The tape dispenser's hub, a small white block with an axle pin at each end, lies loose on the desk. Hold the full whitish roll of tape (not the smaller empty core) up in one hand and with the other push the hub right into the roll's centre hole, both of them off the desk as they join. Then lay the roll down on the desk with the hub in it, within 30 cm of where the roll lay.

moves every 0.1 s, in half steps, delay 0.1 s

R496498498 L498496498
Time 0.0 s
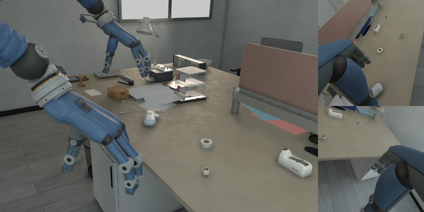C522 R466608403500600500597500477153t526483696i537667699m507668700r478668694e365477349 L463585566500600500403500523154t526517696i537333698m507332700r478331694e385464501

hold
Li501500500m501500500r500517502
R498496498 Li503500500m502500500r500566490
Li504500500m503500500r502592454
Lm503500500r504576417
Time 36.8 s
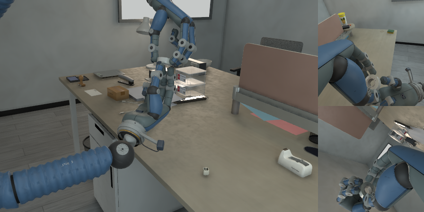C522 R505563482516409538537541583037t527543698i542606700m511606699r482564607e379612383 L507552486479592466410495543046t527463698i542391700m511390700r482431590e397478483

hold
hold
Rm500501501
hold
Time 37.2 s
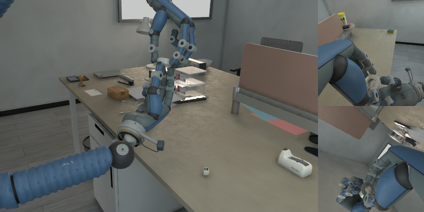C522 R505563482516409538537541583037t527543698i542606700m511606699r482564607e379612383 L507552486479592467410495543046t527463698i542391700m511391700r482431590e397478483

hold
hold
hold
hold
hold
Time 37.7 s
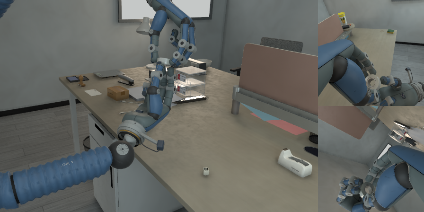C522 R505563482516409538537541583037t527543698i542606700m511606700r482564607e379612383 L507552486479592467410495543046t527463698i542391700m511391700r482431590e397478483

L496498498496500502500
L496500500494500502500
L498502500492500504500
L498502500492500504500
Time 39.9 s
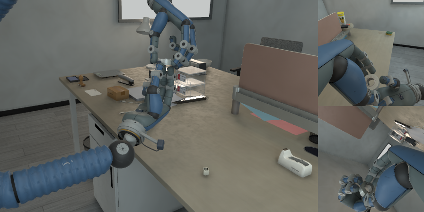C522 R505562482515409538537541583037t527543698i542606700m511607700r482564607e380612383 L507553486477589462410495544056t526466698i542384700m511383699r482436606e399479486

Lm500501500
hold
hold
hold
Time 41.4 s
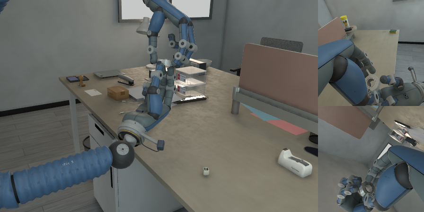C522 R505563482515409538537541583037t527543698i542606700m511606700r482564607e379612383 L507553486486595471409500542057t526466698i542384700m511384699r482435606e393476477

L498498500
hold
hold
Lt500496500i500504500m500504500
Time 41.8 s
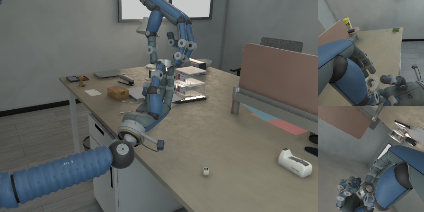C522 R505563482516409538537541583037t527543698i542606700m511606700r482564607e380612383 L507553486490597476409501542057t526466698i542384700m511384699r482435606e390475474

Lt500495500i500505500m500505500
Li500505500m500505500
Lt500496500i500505500m500505500
Lt500501500i500505500m500501500
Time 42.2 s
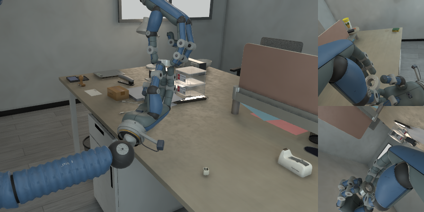C522 R505563482516409538537541583037t527543698i542606700m511606700r482564607e380612383 L507553486490596476409501542049t526463698i542389700m511388700r482435606e390475474

Lt500499500i499500500
Lt501493499i499502499m500503499r500500499
Lt501488498i499504499m500506498r500500495
Lt501485497i500507499m500508498
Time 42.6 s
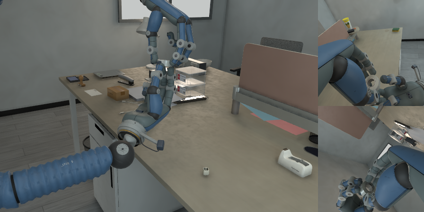C522 R505563482516409538537541583037t527543698i542606700m511606700r482564607e380612383 L507553486490596476409501542049t526464698i541390700m511389700r482435606e390475474

Lr500500495
Lm500507498r500500495
hold
Lr500499496
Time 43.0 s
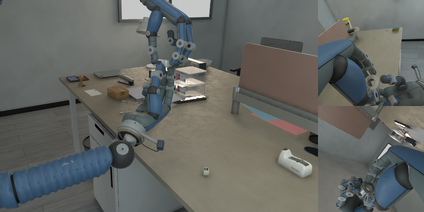C522 R505563482516409538537541583037t527543698i542606700m511606700r482564607e380612383 L507553486490596476409501542047t527462698i542391700m511389700r482435599e390475474

Lr500499496
Lr500499496
Lr500499496
Lr500498497
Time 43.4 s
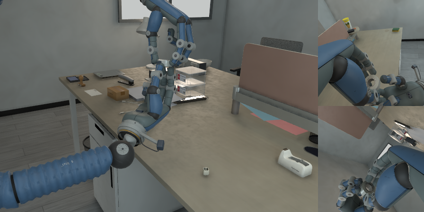C522 R505563482516409538537541583037t527543698i542606700m511606700r482564607e380612383 L507553486490596476409501542047t527462698i542391700m511389700r482434594e390475474

hold
Lr499498498
Rt500492500i500508500m500508500
Rt500489500i500512500m500511500 L496496500496500502500
L498496502492500504500
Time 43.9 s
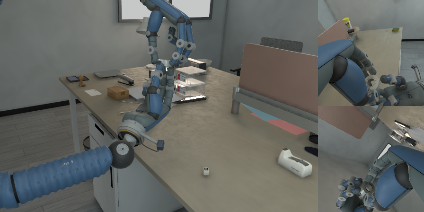C522 R505563482516409538537541583041t527541698i542608700m511608700r482564607e380612383 L507553486490596476409501542047t527462698i542391700m511389700r481431590e390475474

L498496504486500507500
Ri500501500 L498496504482500507500
Rt500499500m500501500 L496496502478500509500
L496498502478500509500
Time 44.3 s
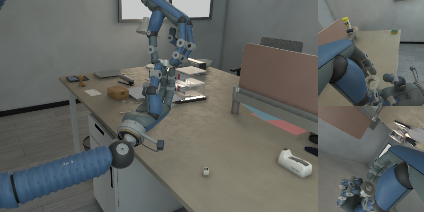C522 R505563482516409538537541583059t527532698i542618700m511617700r482564607e380612383 L507553487487594470409501542047t527462698i542391700m511389700r481431590e393475478

L496500500478500509500
L496504500482500507500
L496506496486500505500
L494508494490500502500
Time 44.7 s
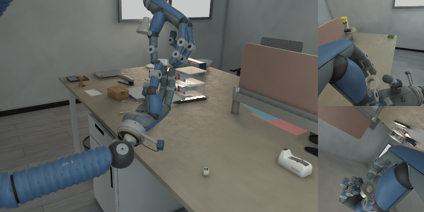C522 R505563482516409538537541583060t526532698i542618700m511618700r482564607e379612383 L507553486482589459409501542047t527462698i542391700m511389700r481431590e396476486

L494508492
L494506494
L496504496
hold
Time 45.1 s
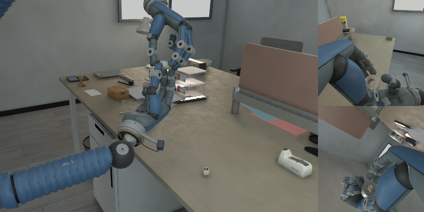C522 R505563482516409538537541583060t526532698i542618700m511618700r482564607e379612383 L506555486481587455409502542047t526462698i542391700m511389700r481431590e397477487

hold
hold
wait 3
Rt500505500i500495500m500495500
hold
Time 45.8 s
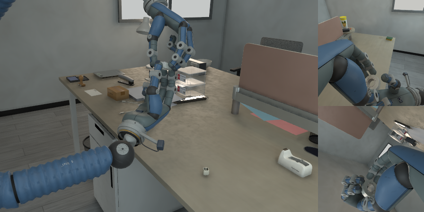C522 R505563482516409538537541583060t526532698i542618700m511618700r482564607e379612383 L506555486481587455409502542047t526462698i542391700m511389700r481431590e397477487

Rt500505500i500495500m500495500
Rt500504500i500495500m500495500
Rt500504500i500494500m500495500
Rt500499500i500499500m500499500
Rt500510498i499494498m500495498r500500498
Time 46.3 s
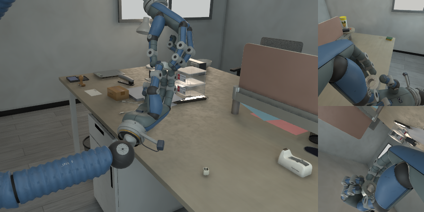C522 R505563482516409538537541583048t527538698i542611700m511611700r482564607e379612383 L506555485481587455409502542046t527462698i542391700m511389700r481431590e397477487

Rt501520496i499489498m500490497r500500495
Rt502526494i498486497m499487496
Rr500500495
Rt502525494i498486497m500487496r500500495
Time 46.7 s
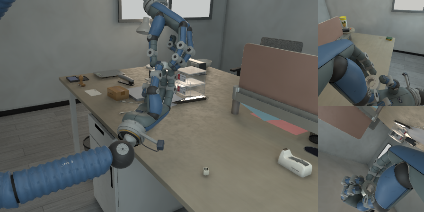C522 R505563482516409538537541583045t527540698i542611700m511610700r482565602e380612383 L506555485481587455409502542046t527462698i542391700m511389700r481431590e397477487

Rt502525494r500501495 Lm500508498
Rr500501496
Rr500501496 Lt501486498
Rr500501496
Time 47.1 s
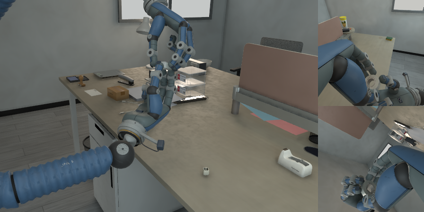C522 R505563482516409538537541583045t527540698i542611700m511610700r482566596e380612383 L506555485481587455409502542046t527462698i543391700m511389700r481431590e397477487

hold
Ri498485497r500502497 Li498507498
Lt500485497m499509497
hold
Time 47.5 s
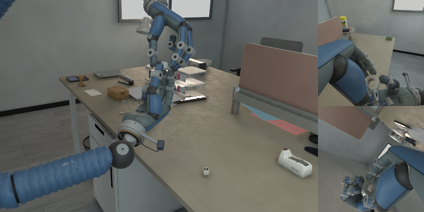C522 R505563482516409538537541583045t527540698i542611700m511610700r481568591e380612383 L506555485481587455409502542046t527462698i542391700m511389700r481431590e397477487

hold
Lt501487498i499506499m500507498r501500502
Lt500495499i500500499m500502499r501502507
Lt500503500i500493500m500496500r500502508
Lt500506500i500492500m500494500r500504512
